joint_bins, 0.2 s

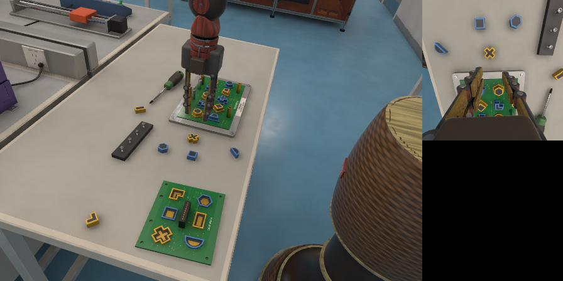R joints -6 26 32 88 -1 34 -94, 609 62 78, 0 -1 -100, 98 19 0, 40. Torso joints 261. Camera 335 660 531, 27 -71 -65, -90 -43 11

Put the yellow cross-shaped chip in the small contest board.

118 131 132 129 129 120 138 77 128
